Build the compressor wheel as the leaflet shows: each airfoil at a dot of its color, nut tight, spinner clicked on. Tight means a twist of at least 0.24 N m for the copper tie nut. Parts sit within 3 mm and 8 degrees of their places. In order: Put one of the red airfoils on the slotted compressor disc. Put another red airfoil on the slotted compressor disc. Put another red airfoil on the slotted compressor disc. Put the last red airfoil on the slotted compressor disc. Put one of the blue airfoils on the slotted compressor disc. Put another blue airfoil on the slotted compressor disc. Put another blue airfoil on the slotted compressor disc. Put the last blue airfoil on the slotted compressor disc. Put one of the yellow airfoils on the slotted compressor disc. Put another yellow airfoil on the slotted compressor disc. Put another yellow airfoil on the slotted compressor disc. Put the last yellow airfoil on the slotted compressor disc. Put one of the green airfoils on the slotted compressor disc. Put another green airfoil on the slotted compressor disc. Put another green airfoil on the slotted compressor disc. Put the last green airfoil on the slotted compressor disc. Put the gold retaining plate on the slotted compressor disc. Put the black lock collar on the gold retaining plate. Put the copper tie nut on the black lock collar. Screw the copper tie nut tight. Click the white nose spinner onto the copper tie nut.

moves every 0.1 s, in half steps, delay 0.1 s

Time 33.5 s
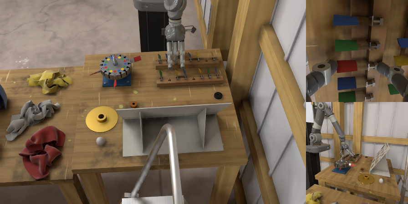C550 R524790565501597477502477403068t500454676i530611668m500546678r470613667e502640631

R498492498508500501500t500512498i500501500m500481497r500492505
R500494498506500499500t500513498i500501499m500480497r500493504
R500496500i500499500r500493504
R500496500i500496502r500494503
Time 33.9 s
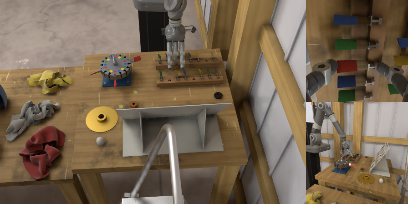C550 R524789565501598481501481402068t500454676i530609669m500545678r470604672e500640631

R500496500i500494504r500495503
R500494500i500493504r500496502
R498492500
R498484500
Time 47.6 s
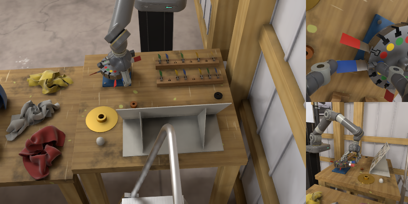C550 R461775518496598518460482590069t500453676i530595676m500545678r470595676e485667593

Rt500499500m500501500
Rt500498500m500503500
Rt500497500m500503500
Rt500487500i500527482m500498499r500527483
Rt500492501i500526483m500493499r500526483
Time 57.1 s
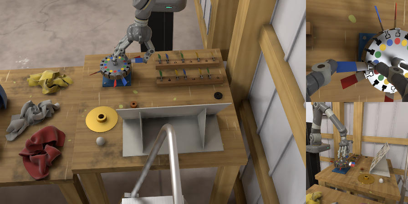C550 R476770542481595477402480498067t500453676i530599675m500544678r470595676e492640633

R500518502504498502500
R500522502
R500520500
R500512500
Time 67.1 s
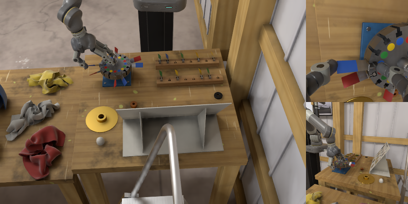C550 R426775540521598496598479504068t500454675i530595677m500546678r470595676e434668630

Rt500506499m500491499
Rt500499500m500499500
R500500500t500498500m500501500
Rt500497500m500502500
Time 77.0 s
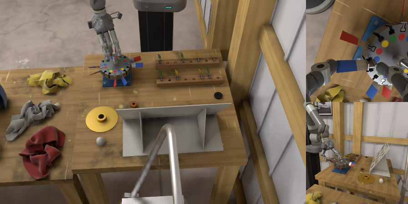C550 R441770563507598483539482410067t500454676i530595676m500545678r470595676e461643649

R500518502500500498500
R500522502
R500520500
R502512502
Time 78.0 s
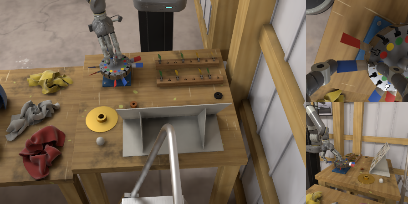C550 R441775564508598483539482410069t500453676i530595676m500546679r470595676e458644648

Rt500496500m500503500
hold
Ri500511494m500503500r500511494
Rt500497500i500517491r500517491
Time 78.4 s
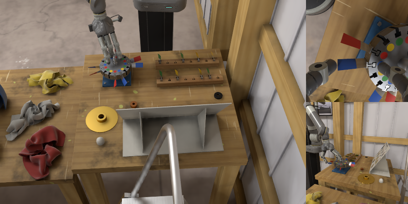C550 R441775564508598484539482410075t500450676i530595676m500549679r470595676e459644648

Rt500499500i500520488r500517490
Ri500516489r500516489
Ri500514490r500514490
Rt500499500i500510492r500511492
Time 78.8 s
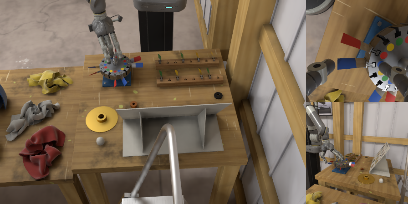C550 R441775564508598484539482410078t500448676i530616664m500550678r470615664e459644648

hold
Rr500502498
Rr500501499
Ri500501499
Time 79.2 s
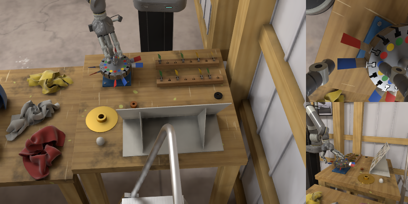C550 R441775564508598484539482410078t500448676i530624657m500550678r470622659e459644648

Rr500504497
R500496500t500498500m500502500r500503497
R506474499
R518454498500502500500t500498500r500501499
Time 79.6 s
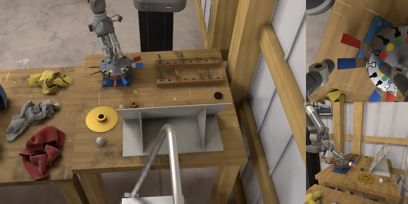C550 R441774564508598484539482410080t500447676i530625657m500551678r470624657e460643649

R551458486498506500500t500498500
R585474473498512500500
R607490463500514500500
R620498462498514500500
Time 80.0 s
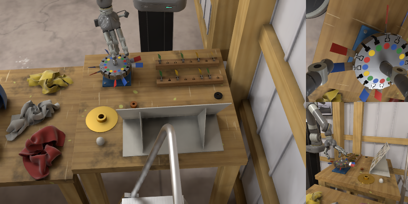C550 R455766559507598482533481408082t500446676i530625657m500552678r470625656e471639648

R622500460498516498500
R622498460498516498500
R622500460498516500500e523502470
R622500460496516500500
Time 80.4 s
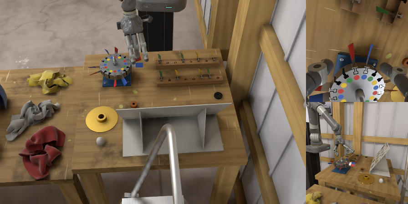C550 R482766550505598481522480404082t500445676i530625657m500552678r470625656e479639642

R620500460496514498500
R618500460498514498500
R618504462498516500500
R614510461496516500500
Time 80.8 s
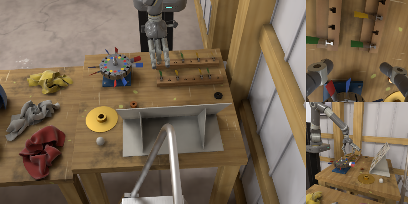C550 R508766541502598479510479403082t500445676i530625657m500552678r470625656e485641631

R591540471496512500500
R558572481498506500500
R527580490
R506568499
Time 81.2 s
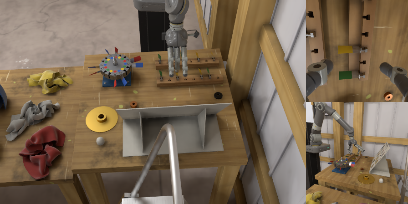C550 R526777535500598478502478402083t500445676i530625657m500552678r470625656e490648616

R498538502
R496512502
hold
hold
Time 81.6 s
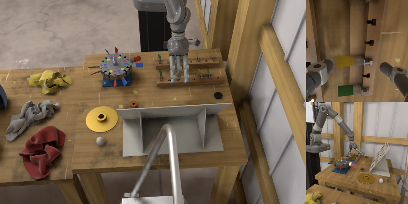C550 R526785535500597477503477403083t500445676i530625657m500552678r470625656e490649614

hold
hold
R498518500498502500500
R498534500t500504500m500496500e500514478
R500530498t500505500m500495500e498512482
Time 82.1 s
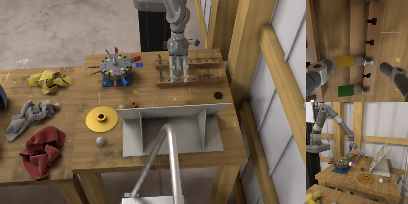C550 R526787535500597477502477403083t500445676i530625657m500552678r470625656e490651611

R498512498
Rt500505500m500495500
Rt500505500m500495500
Rt500505500m500500499
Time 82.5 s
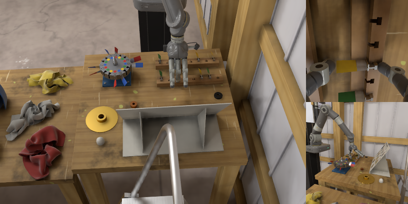C550 R526790535500597476502476403073t500451676i530625657m500547679r470625656e490652610

Rt500501500m500499500
Rt500504499i500498502m500492499r500497503
Rt500505499i500494505m500490499r500493506
Rt500507499i500493506m500488499r500493506
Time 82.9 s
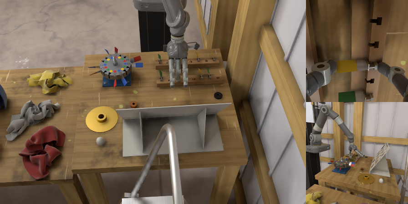C550 R525790535500597476502476403069t500453676i530621660m500546678r470621660e490652610

Rt500508499i500492506m500488498r500493506
Rt500509499i500492506m500486498r500492506
Rt500510499i500492506m500485498r500493505
Rt500511499i500492505m500484498
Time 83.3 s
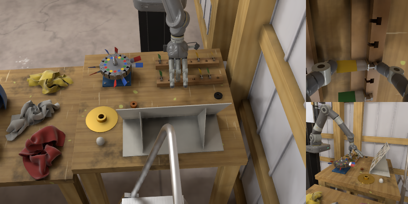C550 R525790535500597476502476403068t500453676i530613666m500545678r470613666e490651610

R500496498506502500500i500492505m500483497r500494504
R500492496510502503500t500512498i500492505m500481497r500492505
R500494498508500503500t500513498i500492505m500480497r500492505
R500494498i500492505r500493504
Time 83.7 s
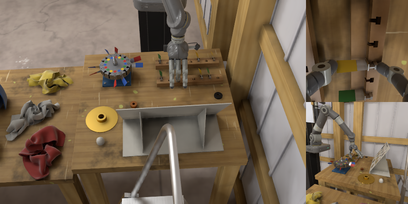C550 R526789535499598481501481402068t500453676i530604672m500545678r470605671e490653609

R500496500i500493504r500495503
R500496500i500495502r500495502
R500494500
R500490500i500497501r500497501
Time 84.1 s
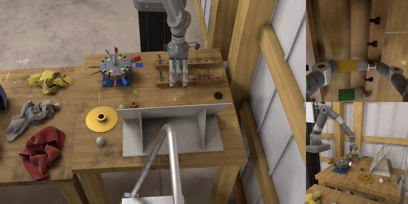C550 R526788535499598481502481402068t500454676i530596675m500545678r470599675e489652609

R500482500r500496502
R498472500
R492454501500498500500
R482436504500496500500
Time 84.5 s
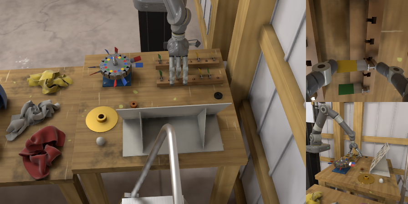C550 R525782535499598481502481402068t500454676i530595676m500545678r470595676e489650614

R455424512500488500500
R426424520500482500500
R404438524502478500500e480468575
R394454525502476500500
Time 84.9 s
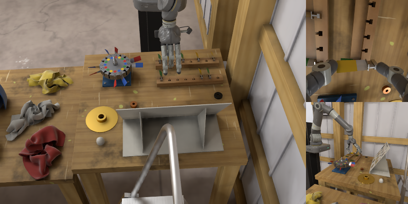C550 R510766539501598481514481403067t500454676i530595676m500545678r470595676e484642630

R388472525502472500500
R377488530502470500500
R373498530502470500500
R373500532502470500500
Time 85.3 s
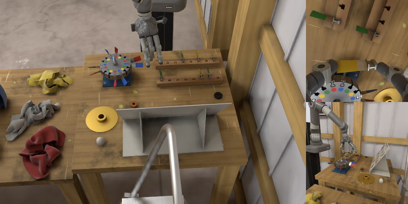C550 R481762546506598482538481410067t500454676i530595676m500545678r470595676e479639640

R373500530502470500500
R371500529500470500500
R375506530500470500500e440514517
R377510530500470502500
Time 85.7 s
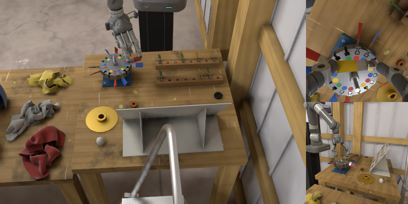C550 R456762552510598483556481419067t500454676i530595676m500545678r470595676e468641645

R385516529502472502500
R398522526502476502500
R430528516500484500500
R463532509500492500500
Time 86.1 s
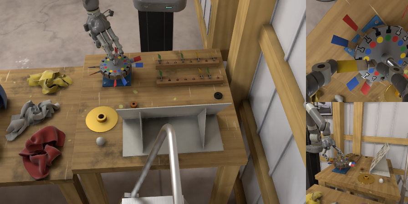C550 R435767557513598486570480431067t500454676i530595676m500545678r470595676e454647646

R488524503
hold
hold
R500498500500500502500
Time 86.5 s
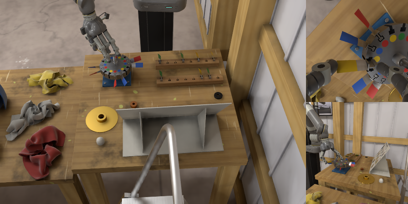C550 R433770558513598486571481432067t500454676i530595676m500545678r470595676e452648645

R500500500
R500508500
R500516500500500502500
R500520500
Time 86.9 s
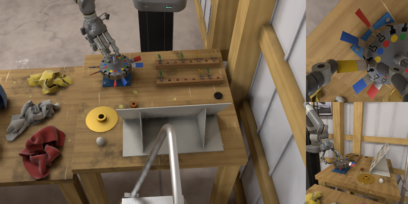C550 R433772558512598486571482432067t500454676i530595676m500545678r470595676e452648645

R502520500
R500512502
R500504502
hold
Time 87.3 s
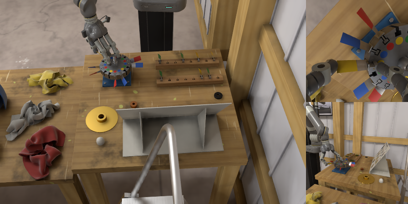C550 R433775558512598486571482432068t500454676i530595676m500545678r470595676e451649644

hold
hold
hold
Rt500507499m500488498
Rt500501500m500498500
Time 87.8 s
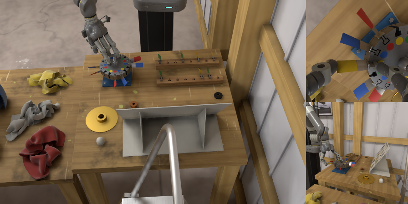C550 R433775558512598486571482432069t500453676i530595676m500547678r470595676e451649644

Rt500499500m500501500
Rt500497500m500502500
Rt500496500m500503500
hold
Rt500496500i500511494r500511494
Ri500519489r500517491
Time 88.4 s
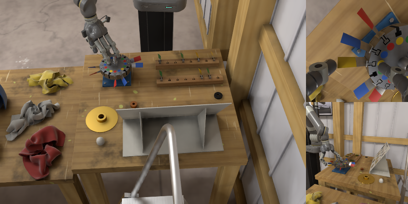C550 R433775558511598486571482432076t500450676i530596675m500549678r470597676e451649644

Ri500520488r500523486
Ri500518488
Ri500511492r500511492
Ri500508493r500506494
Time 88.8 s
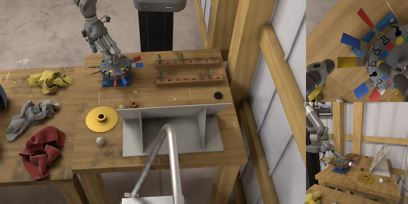C550 R433775558512598486571482432078t500447676i530618662m500550678r470618663e451649644

Ri500505496r500505496
Rr500505496
Rr500503497
Rr500504496
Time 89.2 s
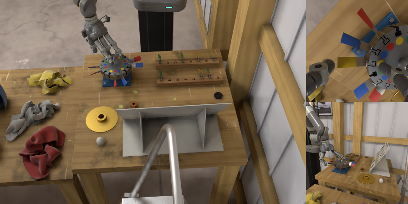C550 R433775558512598486571482432078t500448676i530625657m500550678r470622659e451649644

hold
hold
R504476502t500498500m500502500
R514456503500502500500t500497500m500503500
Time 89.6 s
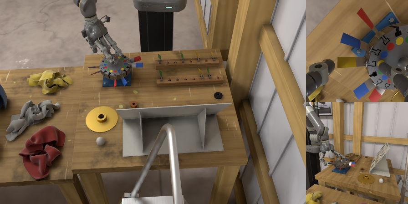C550 R433774558512598486571482432078t500448676i530625657m500550678r470624657e452648644

R546458506498508500500
R580474507500514498500
R604486509500518498500
R616496510500522498500
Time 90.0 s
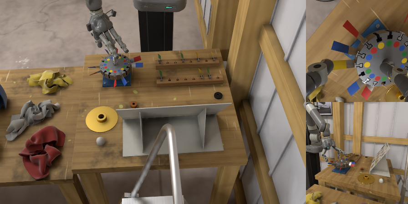C550 R446766559511598485565481427083t500446676i530625657m500552678r470625657e465641648

R620500510500522498500
R620500508500522498500
R620500508498522498500
R620500508498520498500
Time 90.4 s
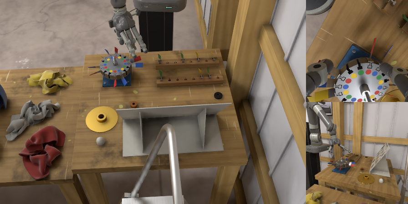C550 R472766561508598483551481416083t500446676i530625657m500552678r470625657e483637650

R618500510500520498500
R618500508500522498500
R620500508498522498500
R620500508498520496500
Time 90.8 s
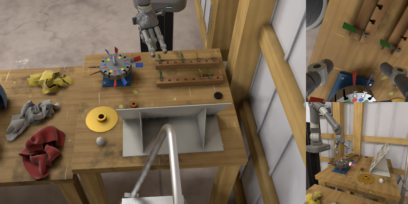C550 R499766563505598481536480409083t500446676i530625657m500552678r470625657e494635652

R616500508498520498500
R614500508498520498500
R614500508498520498500e494504473
R610500507500520498500
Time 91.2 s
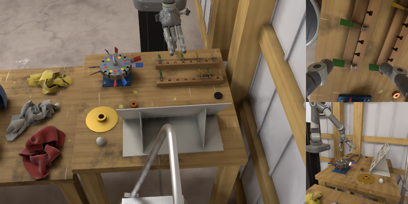C550 R524766564503598478521478405083t500446676i530625657m500552678r470625657e496635649

R602506506500520496500
R598512506498518498500e497514440
R586526505498514498500e494522425
R560556503498512498500e503530414
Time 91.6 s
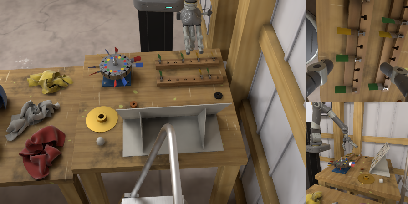C550 R549769566500597478506478403083t500446676i530625657m500552678r470625657e495639635

R534576501
R516572503
R502552504
R496524502
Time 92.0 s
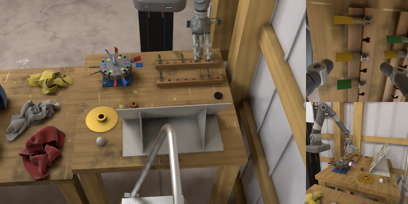C550 R554784566500597477503478403083t500446676i530625657m500552678r470625657e498645621

hold
R498498500500502500500
hold
R500500500
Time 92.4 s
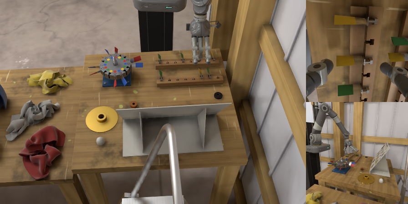C550 R554785566500597477502477403083t500446676i530625657m500552678r470625657e498645621

R500508500
R500524500
R500532500500502498500t500505500m500495500
R498522500
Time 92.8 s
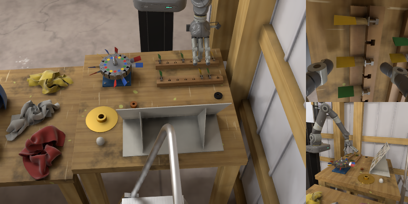C550 R554788566500597477502477403083t500446676i530625657m500552678r470625657e500647617

R498508502t500505500
Rt500505500m500495500
Rt500505500m500495500
Rt500505500m500500499
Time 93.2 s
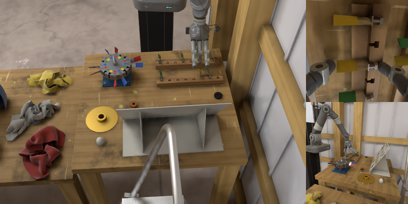C550 R553790566501597477501477403073t500451676i530625657m500548678r470625657e500647617

Rt500501500m500498500
Rt500505500i500498501m500491499r500497503
Rt500509499i500495505m500483498r500493506
Rt500506499i500493506m500488498r500493506
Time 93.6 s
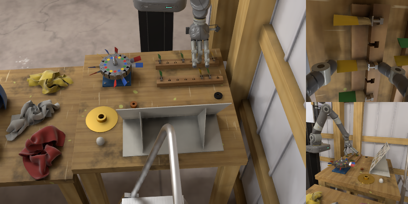C550 R553790566501597477501477403069t500453676i530622659m500546678r470622659e500647617

Rt500507499i500492506m500490499r500492506
Rt500507499i500492506m500489499r500492506
Rt500508499m500488499r500492506
R500500498502500500500t500509499i500493505m500486498r500492505
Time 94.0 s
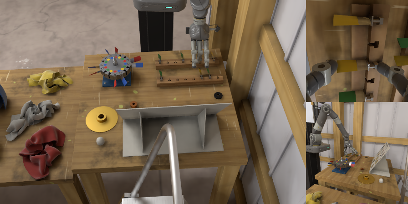C550 R553790566501597477501477403069t500454676i530613666m500546678r470612667e500647617

R500496496508500501500t500510499i500493505m500485498r500493505
R500492496512500501500t500511499i500493504m500484498r500494504
R500494498t500512498i500495503m500482497r500493504
R500496500t500513498i500495502m500481497r500495502
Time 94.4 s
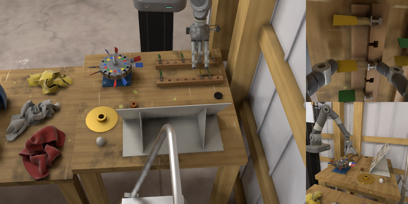C550 R553789566500599483501483401068t500454676i530605671m500545678r470605672e498648615

R500496500i500494503r500496502
R500496500i500494503r500495503
R500494500i500493503r500494503
R500488500
